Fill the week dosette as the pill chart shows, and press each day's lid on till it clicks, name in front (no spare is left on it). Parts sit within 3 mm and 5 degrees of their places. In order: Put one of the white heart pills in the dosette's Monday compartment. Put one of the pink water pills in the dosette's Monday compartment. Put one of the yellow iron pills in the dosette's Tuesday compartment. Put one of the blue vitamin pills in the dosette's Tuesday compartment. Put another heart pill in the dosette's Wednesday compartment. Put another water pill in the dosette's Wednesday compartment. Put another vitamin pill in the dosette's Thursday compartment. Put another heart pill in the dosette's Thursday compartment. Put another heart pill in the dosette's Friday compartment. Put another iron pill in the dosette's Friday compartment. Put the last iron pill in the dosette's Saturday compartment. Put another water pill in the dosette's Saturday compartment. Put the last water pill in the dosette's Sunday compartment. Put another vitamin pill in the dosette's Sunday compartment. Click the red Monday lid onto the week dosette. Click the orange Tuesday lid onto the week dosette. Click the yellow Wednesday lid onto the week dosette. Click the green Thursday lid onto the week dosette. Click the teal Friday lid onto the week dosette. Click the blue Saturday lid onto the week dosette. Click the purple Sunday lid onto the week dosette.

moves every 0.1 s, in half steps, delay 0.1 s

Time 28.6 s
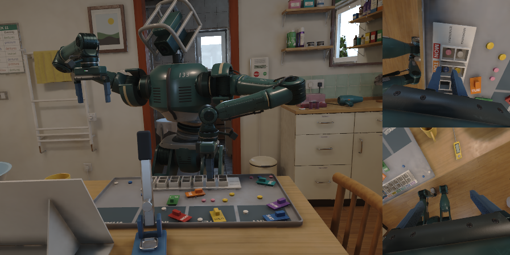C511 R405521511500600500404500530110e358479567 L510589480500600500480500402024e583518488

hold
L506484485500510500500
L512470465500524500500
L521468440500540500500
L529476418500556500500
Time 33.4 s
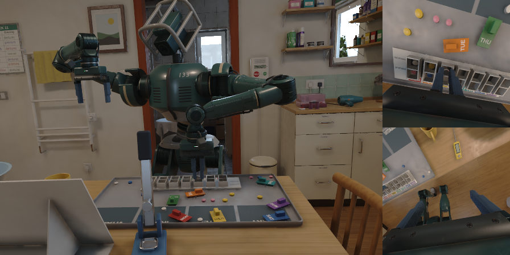C511 R405522511500600500404500530110e358479567 L499588473500600500400500507013e573518481

hold
hold
hold
L498500499500500500511
hold
hold
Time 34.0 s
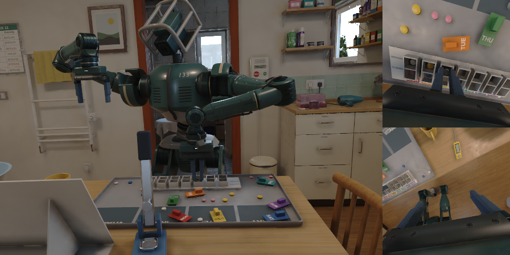C511 R405521511500600500404500530110e358479567 L499589474500600500400500507024e572518481

hold
hold
hold
L517482504500500500497
L539468510
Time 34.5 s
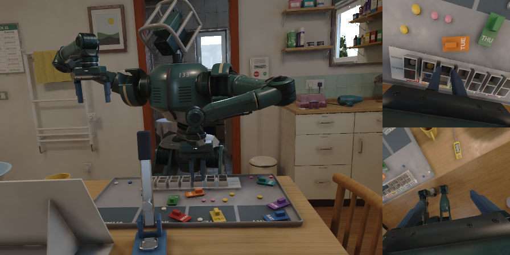C511 R405522511500600500404500530110e358479567 L499589474500600501400500508024e572518481

L567468519
L593478527500500500497
L608488530
L614498531
L613510533
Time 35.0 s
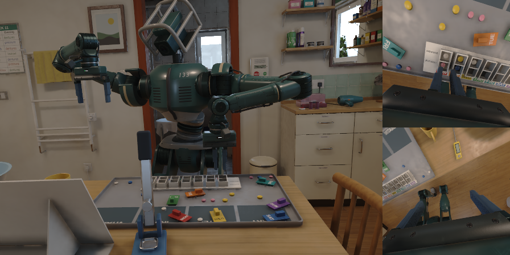C511 R405521511500600500404500530110e358479567 L525582481499600500400499507018e597515501

L610518531
L591528526
L570536521
L543536512
L519528503
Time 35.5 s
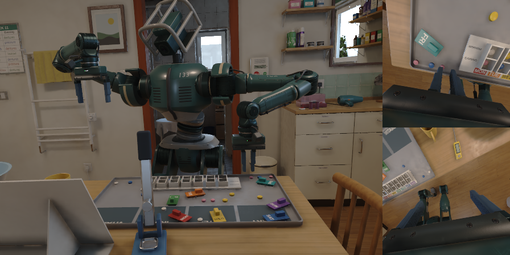C511 R405521511500600500404500530110e358479567 L546590487499600500400499508018e609514524

L506514502
L502504501
hold
hold
L500510500
L500520500
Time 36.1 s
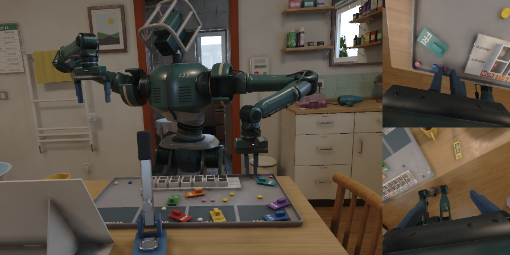C511 R405521511500600500404500530110e358479567 L547592487500600500400500507018e609514524

L500518500
hold
L500502500
L500500500500498500497
hold
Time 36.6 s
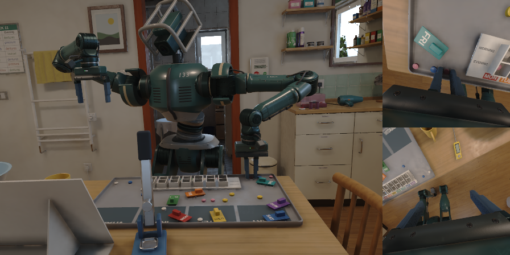C511 R405521511500600500404500530110e358479567 L547595488500600500400500507018e609515523

L500500500500500500497
hold
L500500500500500500497
hold
hold
hold
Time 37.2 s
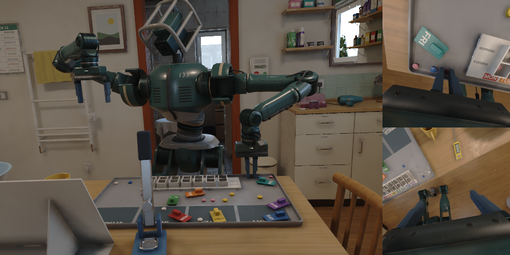C511 R405521511500600500404500530110e358479567 L547595487500600500400500507012e609515523

L489478498
L475456495
L445450492
L415454491
L395466487e439498391
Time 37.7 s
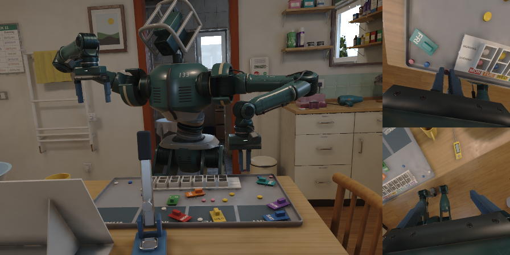C511 R405521511500600500404500530110e358479567 L539586486500600500400500507012e607515519

L388480484e421494384
L386494483e405498390
L388504487e402502405
L401516489
L421524492
